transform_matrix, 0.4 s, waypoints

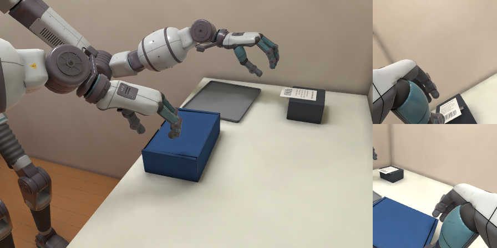R 770 122 961, -2 37 -93, 94 33 11, 64, tips 22 16 154, 30 100 155, 6 100 155. L 865 608 960, 62 9 -78, -76 -15 -63, 34, tips 22 -31 153, 30 -85 154, 6 -85 154. Base. Camera 1195 -364 1370, -48 70 -53, 84 54 -5
right matrix: -0.344 0.939 -0.016 0.770 0.870 0.325 0.372 0.122 0.354 0.114 -0.928 0.961; gripper: 0.064; thumb: 0.022 0.016 0.154; index: 0.030 0.100 0.155; middle: 0.006 0.100 0.155
left matrix: 0.169 -0.763 0.624 0.865 -0.985 -0.145 0.089 0.608 0.023 -0.629 -0.777 0.960; gripper: 0.034; thumb: 0.022 -0.031 0.153; index: 0.030 -0.085 0.154; middle: 0.006 -0.085 0.154
base: 0.000 0.000 0.000

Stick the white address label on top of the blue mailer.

right matrix: -0.348 0.937 -0.019 0.773 0.861 0.327 0.389 0.117 0.371 0.120 -0.921 0.962; thumb: 0.021 0.017 0.154; index: 0.030 0.101 0.155; middle: 0.006 0.101 0.154
left matrix: 0.186 -0.529 0.828 0.903 -0.982 -0.107 0.153 0.615 0.007 -0.842 -0.539 0.887; thumb: 0.021 -0.030 0.153; middle: 0.006 -0.086 0.154
